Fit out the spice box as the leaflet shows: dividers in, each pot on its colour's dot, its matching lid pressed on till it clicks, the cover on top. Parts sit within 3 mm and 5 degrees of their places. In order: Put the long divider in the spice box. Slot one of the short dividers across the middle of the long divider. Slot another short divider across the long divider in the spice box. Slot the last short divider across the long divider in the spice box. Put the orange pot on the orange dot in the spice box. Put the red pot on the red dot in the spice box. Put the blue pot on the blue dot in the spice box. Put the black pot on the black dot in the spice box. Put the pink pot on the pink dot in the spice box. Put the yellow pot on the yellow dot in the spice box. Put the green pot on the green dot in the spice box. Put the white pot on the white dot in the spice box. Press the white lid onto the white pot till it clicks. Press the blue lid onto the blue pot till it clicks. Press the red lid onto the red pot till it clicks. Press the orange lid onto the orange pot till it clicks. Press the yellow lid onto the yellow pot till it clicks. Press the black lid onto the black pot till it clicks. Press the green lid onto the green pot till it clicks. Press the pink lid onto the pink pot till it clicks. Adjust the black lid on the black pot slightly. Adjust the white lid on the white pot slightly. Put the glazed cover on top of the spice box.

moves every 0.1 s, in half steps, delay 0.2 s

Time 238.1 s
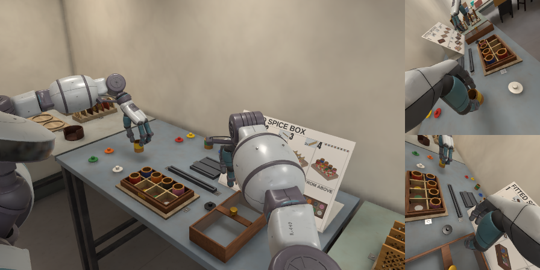C525 R520638473500600501495499600052t521522654i534594655m509594655e534606336 L433649560500600501418499557034t521469653i530416655m505414655e318604524

L518480421498540501500e519488508
L520486417497540500500e524484509
L519494416497540500500
L519500416497540500500
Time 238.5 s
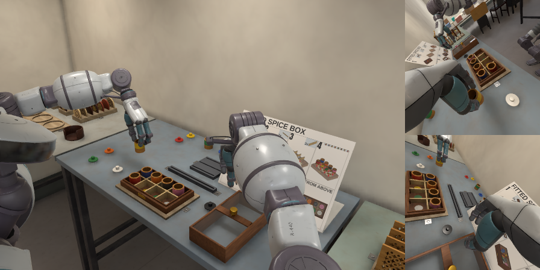C525 R520638473500600501495499600052t521522654i534594655m509594655e534606336 L437644544500600501437499577034t521470653i530416655m506415654e322602526

L519500416498540501500
L519500416498540501500
L519500416498540501500
L519502416497540500500
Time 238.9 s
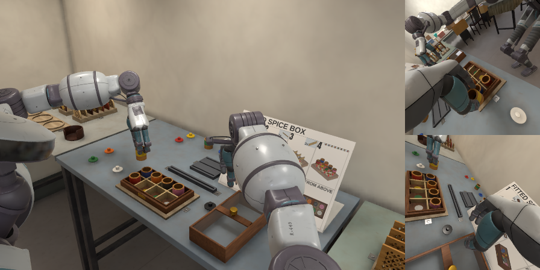C525 R520638473500600500495500600052t521522654i534594655m509594655e534606336 L440644527500600500461500592034t521470653i530416655m506415654e327598527

L520504417499540498500
L519506416499536498500e542486509
L519506418498530501500e542490509
L514510435498520501500e532492506
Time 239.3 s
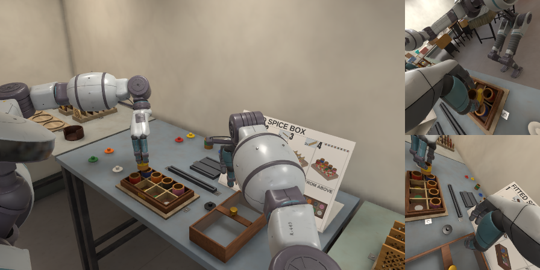C525 R520638473500600500495500600052t521522654i534594655m509594655e534606336 L444645510501600500488500599034t521470653i530416655m506415654e335594529

L510512457
L504510479
hold
hold
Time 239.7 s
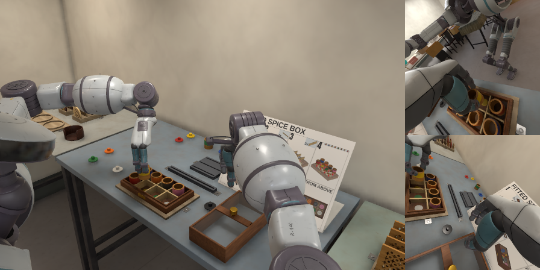C525 R520638473500600501495499600052t521522654i534594655m509594655e534606336 L446647500500600500496500600034t521470653i530416655m506415654e340593530

L500500500
L500502500
L499514498500502500500
L499528498
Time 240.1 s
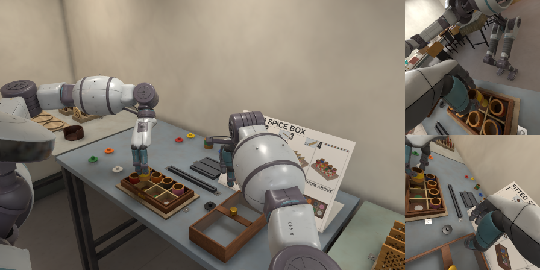C525 R520638473500600501495499600052t521522654i534594655m509594655e534606336 L446647500500600499496501600034t521470653i530416655m506415654e340593530

L500546500
L500554500
L500550500
L500536500
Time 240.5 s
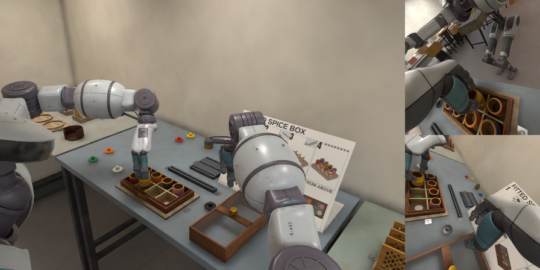C525 R520638473500600501495499600052t521522654i534594655m509594655e534606336 L446655500500600499497501600034t521470653i530416655m506415654e340595530

L500520500
L500512500
L500506500
hold
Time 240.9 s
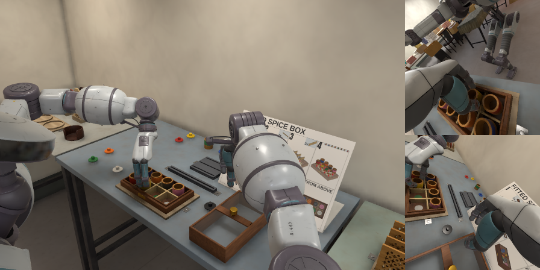C525 R520638473500600501495499600052t521522654i534594655m509594655e534606336 L446660500500600499497501600034t521470653i530416655m506415654e340596530

hold
L500500500500498500500t500494499i500504499m500502499
L500500500500496500500t500498500i500501500m500501500
Lt500501500i500499500m500499500
hold
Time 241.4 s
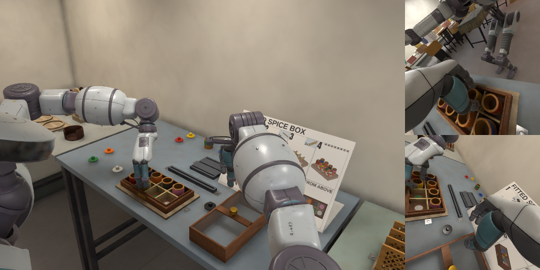C525 R520638473500600501495499600052t521522654i534594655m509594655e534606336 L446661500500600499496501600035t521470653i530415655m506414654e340596530

Lt500501500i500499500m500499500
Lt500501500i500499500m500499500
Lt500503500i500497500m500497500
Lt500506500i500493500m500493500
L500488500t500506500i500493500
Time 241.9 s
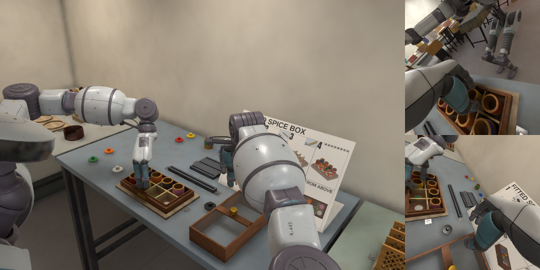C525 R520638473500600501495499600052t521522654i534594655m509594655e534606336 L446661500500600499495501600038t521472653i530414655m506413655e340596530

L500472500500502500500
L511456514502500499500
L526448535500496500500
L543454558500484500500
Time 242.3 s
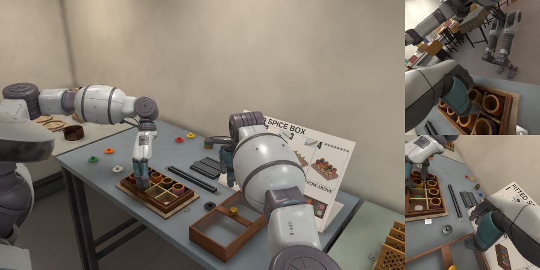C525 R520638473500600501495499600052t521522654i534594655m509594655e534606336 L446657500500600499496501600051t521478653i530406655m506406655e340595530

L554470575500472500500e528492504
L554486579500464500500
L552494576500460500500
L551496572500458500500
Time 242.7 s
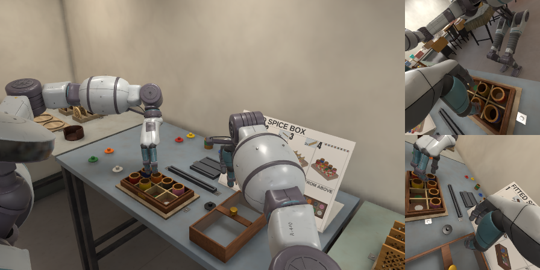C525 R520638473500600501495499600052t521522654i534594655m509594655e534606336 L456649512500600499483501598051t521478653i530406655m506406655e346592531

L553498570503458500500
L553500570503458500500
L551502572502458499500
L551502572502458499500
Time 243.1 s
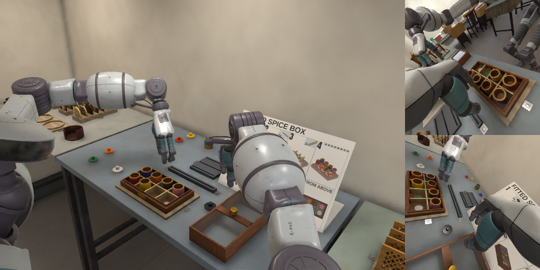C525 R520638473500600501495499600052t521522654i534594655m509594655e534606336 L466648527499600499455501589051t521478653i530406655m506406655e351590531

L551502572502458499500
L550500570502458499500
L550502570502458499500
L551502572503458498500
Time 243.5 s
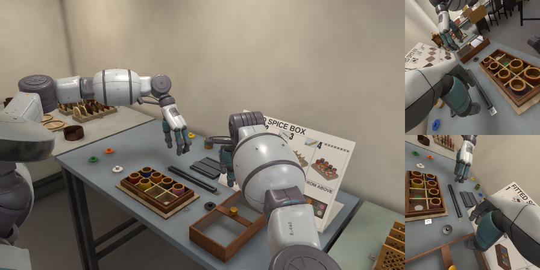C525 R520638473500600501495499600052t521522654i534594655m509594655e534606336 L477649541499600499431500573051t521478653i530406655m506406655e357588531

L551502572503460498500
L551502572502458499500
L551502572503458500500
L551504572503458500500
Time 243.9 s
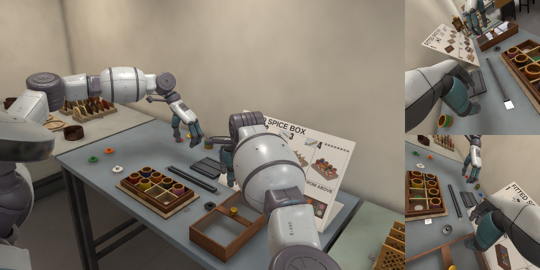C525 R520638473500600500495499600052t521522654i534594655m509594655e534606336 L487649556500600499414500551051t521478653i530406655m506406655e364586531

L553502570502458499500
L553506570502458499500
L552508573504460499500
L554516575503464500500
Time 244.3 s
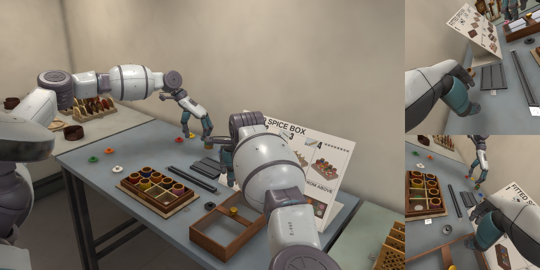C525 R520638473500600500495500600052t521522654i534594655m509594655e534606336 L498649570499600499403499523051t521478653i530406655m506406655e375584530

L555524576503470500500
L544534562502478499500
L526538538
L510530517
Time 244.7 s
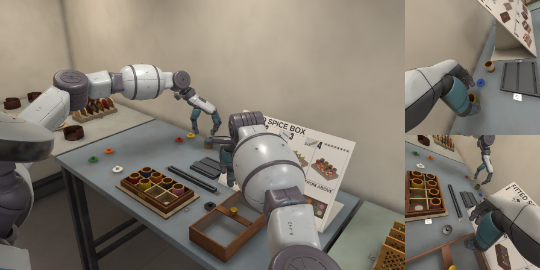C525 R520638473500600501495499600052t521522654i534594655m509594655e534606336 L508652585498600499400498500051t521478653i530406655m506406655e391586528

L504514505
hold
hold
L500504500t500497500i500501500m500501500
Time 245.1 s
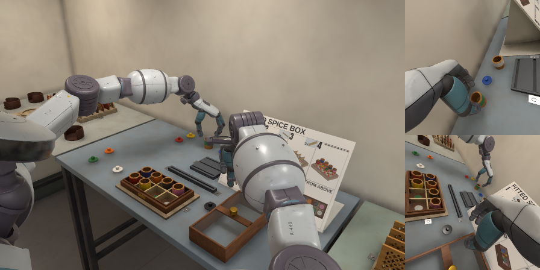C525 R520638473500600500495499600052t521522654i534594655m509594655e534606336 L511657588499600499400499497051t521478653i530406655m506406655e393589528

L500516500t500494500i500504500m500504500
L499528498t500493500i500506500m500505500
L499532498501500502500i500506500m500505500
L499526498t500496500i500506500m500505500
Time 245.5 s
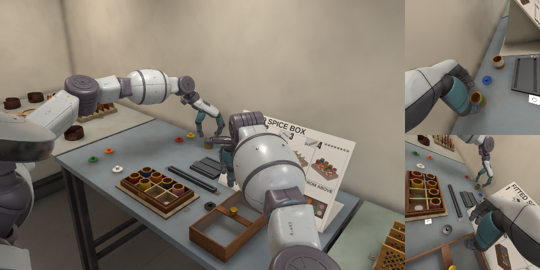C525 R520638473500600501495499600052t521522654i534594655m509594655e534606336 L511659588499600500400499497045t521474653i530409655m506408655e393590528

L500514500t500496500i500506500m500505500
L500506500t500501500i500506500m500505500
Lt500499500i500502500m500501500
Lt501494499i500502499m500501499
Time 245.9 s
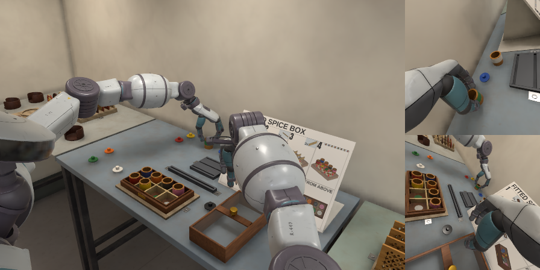C525 R520638473500600501495499600052t521522654i534594655m509594655e534606336 L510663588499600500400499497036t521470654i530415655m506414655e393591528

Lt501489498i500503499
Lt501489498i500505499m500502499
Lt501489498i500507499m500504499
hold
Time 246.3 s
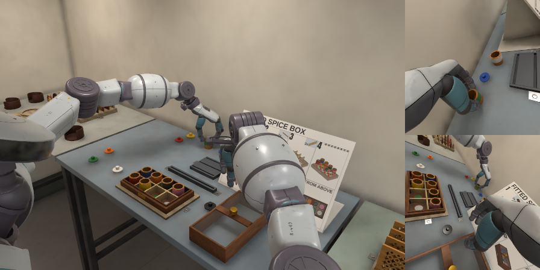C525 R520638473500600501495499600052t521522654i534594655m509594655e534606336 L510663588499600500400499497034t521469653i530416655m506414654e393591528

L500498500
L500484500
L498464497
L492438483500506500500
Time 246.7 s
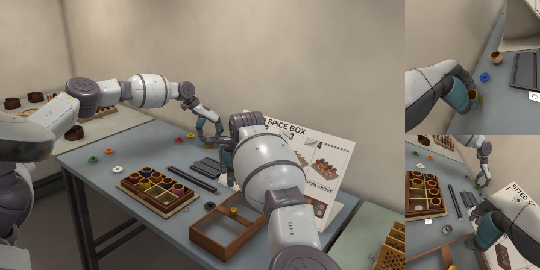C525 R520638473500600501495499600052t521522654i534594655m509594655e534606336 L510663588499600500400499497033t522469653i530417655m506414654e393591528

L482426466500514500500
L471430444499524498500
L461446432499532498500
L455466424500540500500
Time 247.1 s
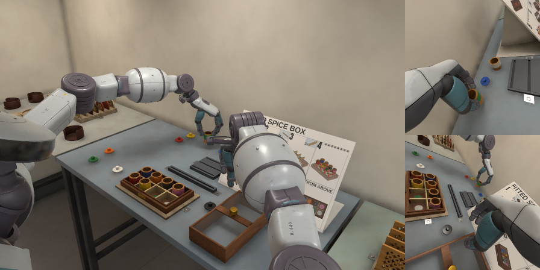C525 R520638473500600501495499600052t521522654i534594655m509594655e534606336 L508651583499600501400499504033t522469653i530417655m506414654e386585528

L456478421498542501500
L457488420498542501500
L456494418498540501500
L454500419498542501500
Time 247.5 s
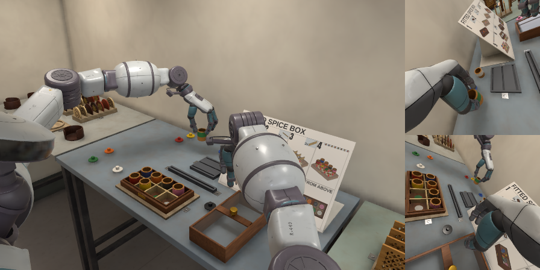C525 R520638473500600501495499600052t521522654i534594655m509594655e534606336 L500644568500600501405500530033t522469653i530417655m506414654e374583530

L454500419496542501500
L454502419496542501500
L456502418497540502500
L456502418498540501500
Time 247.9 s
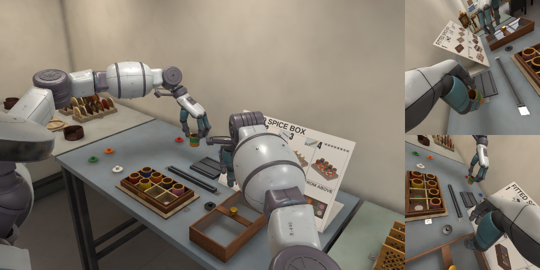C525 R520638473500600501495499600052t521522654i534594655m509594655e534606336 L491643551500600501417500556033t522469653i530417655m506414654e365585531

L456500418498542501500
L454502419498542501500
L456502418497542502500
L456502418497540502500
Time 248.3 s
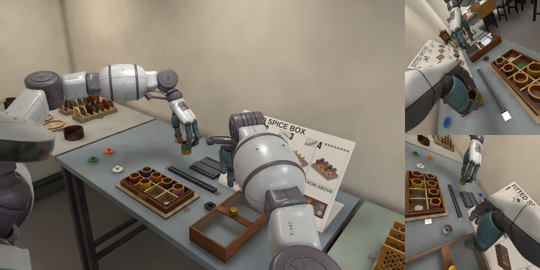C525 R520638473500600501495499600052t521522654i534594655m509594655e534606336 L481643535501600501436500577033t522469653i530417655m506414654e359586531

L456502418498540501500
L456502418498542501500
L456502418498542501500e491512502
L456504418497542502500e494512502
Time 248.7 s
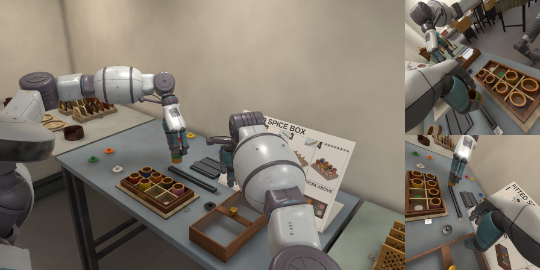C525 R520638473500600501495499600052t521522654i534594655m509594655e534606336 L472643519501600501460500592033t522469653i530417655m506414654e355586531

L455506416497540502500e493504500
L454508415498534501500e492498499
L455512416498526501500e487506500
L464516435498516501500
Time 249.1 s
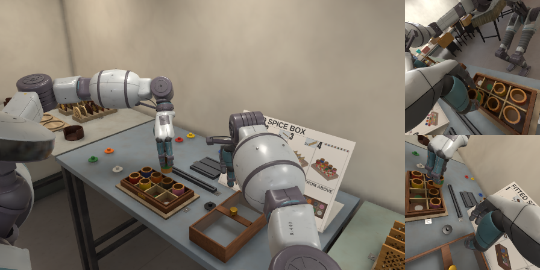C525 R520638473500600501495499600052t521522654i534594655m509594655e534606336 L463643502501600500487500599033t522469653i530417655m506414654e353588531

L476520458
L490516480
hold
hold
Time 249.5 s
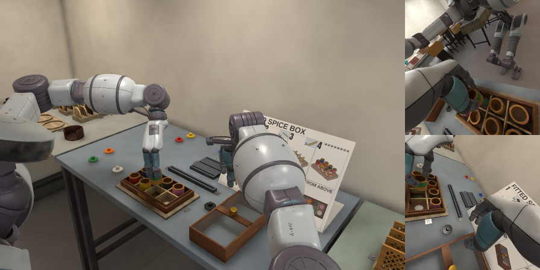C525 R520638473500600501495499600052t521522654i534594655m509594655e534606336 L457647490501600500497500600033t522469653i530417655m506414654e350589531

Lt500490498i499506498
L500502500
L498514501
L497528500
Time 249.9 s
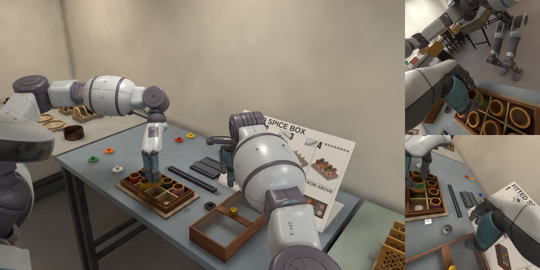C525 R520638473500600501495499600052t521522654i534594655m509594655e534606336 L457647490500600499497501600033t521469653i530417655m505414654e350589531

L499546498
L500556500
L500550500501500502500
L500534500
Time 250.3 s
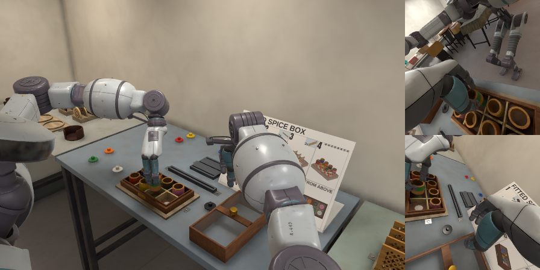C525 R520638473500600501495499600052t521522654i534594655m509594655e534606336 L456654490500600499497501600033t521469653i530417655m505414654e351591531

L502520499
L500512500
L500506500
hold
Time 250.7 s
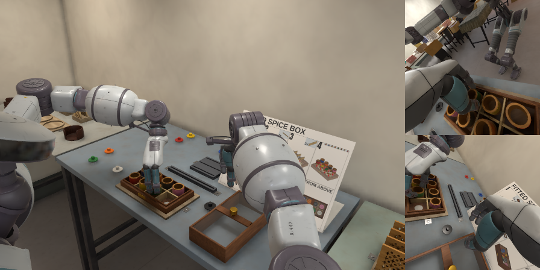C525 R520638473500600501495499600052t521522654i534594655m509594655e534606336 L457660490500600500497500600033t521469653i530417655m505414654e351592532

hold
hold
L500500500502498499500t500495499i500503499m500502499
Lt500501500i500501500m500501500
L500500500500498500500i500499500m500499500
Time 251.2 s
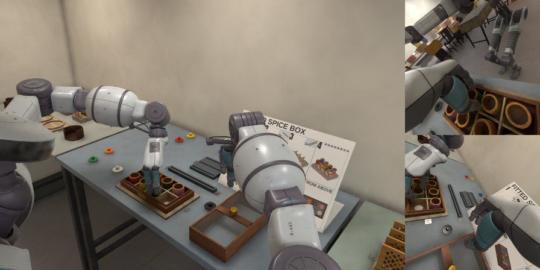C525 R520638473500600501495499600052t521522654i534594655m509594655e534606336 L457661490500600500497500600033t521469653i530417655m505414654e351592532

hold
L500500500t500501500i500499500m500498500
Li500498500
Lt500505500i500494500m500495500
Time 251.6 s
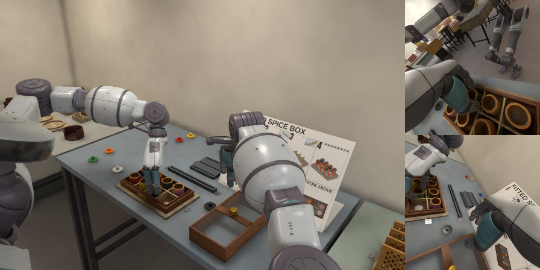C525 R520638473500600501495499600052t521522654i534594655m509594655e534606336 L457661490500600500495500600037t521471653i530415655m505413655e351592531

Lt500507500i500491500m500492500
L500488500m500494500
L500472500500502500500
L511456512
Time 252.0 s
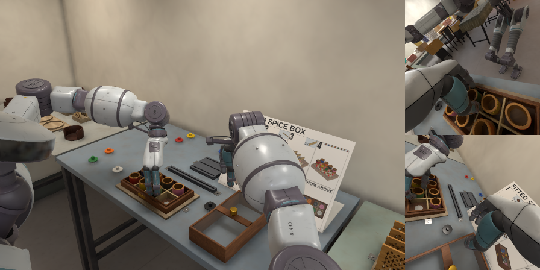C525 R520638473500600501495499600052t521522654i534594655m509594655e534606336 L456660490500600500495500600050t521477653i530407655m505406655e351592531

L527448530500498500500
L548456554500488500500
L561470572500480500500e536490501
L571486582500472500500
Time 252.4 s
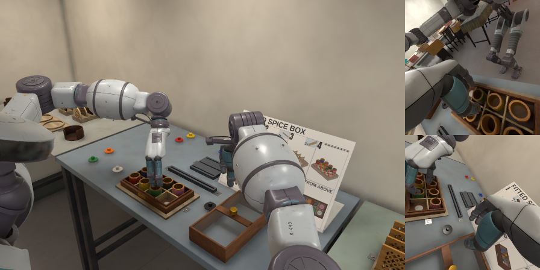C525 R520638473500600501495499600052t521522654i534594655m509594655e534606336 L461651495500600500493500600052t521478653i530406655m505405655e354588531

L572492583500466500500
L574496582502464499500
L572500583502464499500
L575502584502464499500
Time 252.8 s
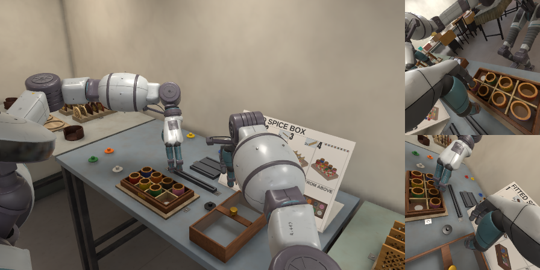C525 R520638473500600500495500600052t521522654i534594655m509594655e534606336 L476649512499600499472501596052t521478653i530406655m505405655e363587531

L575502584502464499500
L578500581502464499500
L577502580503464500500
L580502577503462500500
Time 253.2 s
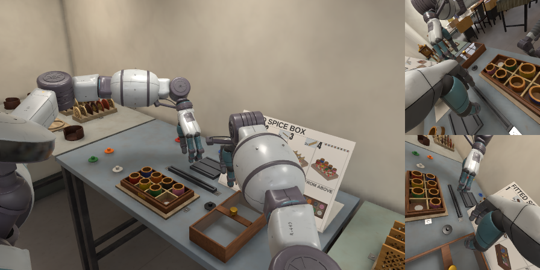C525 R520638473500600500495500600052t521522654i534594655m509594655e534606336 L491649528499600499449501586052t521478653i530406655m505405655e374585530

L581502574502462499500
L584502572503464498500
L589502568503464498500
L596502555503464498500
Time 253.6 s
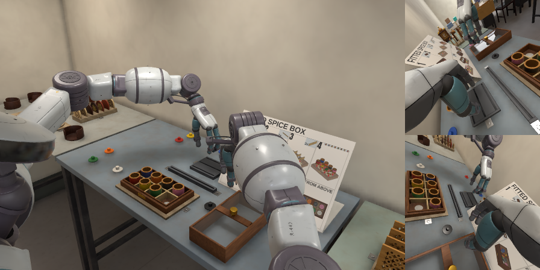C525 R520638473500600500495500600052t521522654i534594655m509594655e534606336 L508649544499600499429500570052t521478653i530406655m505405655e389585528

L601504542503466500500e591518474
Re500504500 L596516528503472500500e588532474
L584532519502480499500e581540474
L557540512503488498500
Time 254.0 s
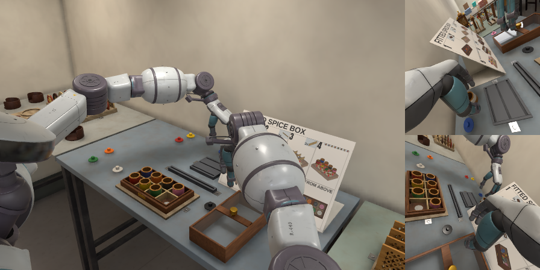C525 R520638473500600500495500600052t521522654i534594655m509594655e534607336 L527650553498600499415499552052t521478653i530406655m505405655e408589523

L528540507
L507528502
hold
hold
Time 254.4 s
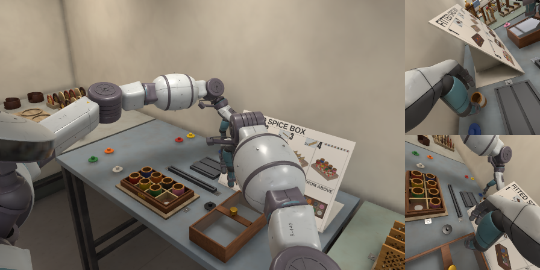C525 R520638473500600500495499600052t521522654i534594655m509594655e534607336 L535657555499600499412499548052t521478653i530406655m505405655e415594520

hold
L500514500t501496500i500501500m501501500
L500528500t501493500i500505500m501505500
L500534500t500493500
